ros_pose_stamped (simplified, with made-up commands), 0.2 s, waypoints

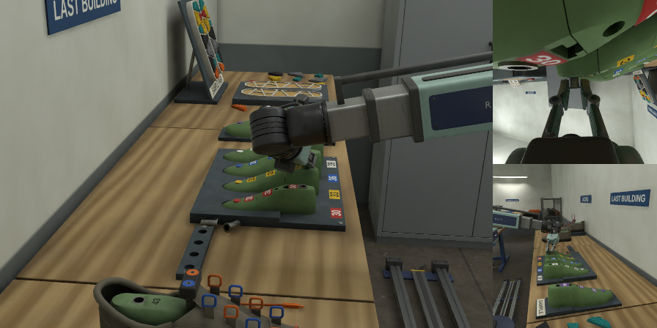R 532 -187 92, -29 -81 -50, 94 -35 3, 18. Camera 547 1041 517, 8 -94 -34, -100 -9 2
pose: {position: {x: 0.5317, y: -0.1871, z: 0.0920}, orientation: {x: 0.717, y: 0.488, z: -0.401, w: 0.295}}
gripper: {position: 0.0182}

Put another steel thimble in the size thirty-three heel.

pose: {position: {x: 0.5325, y: -0.1876, z: 0.0929}, orientation: {x: 0.715, y: 0.489, z: -0.404, w: 0.293}}
gripper: {position: 0.0308}
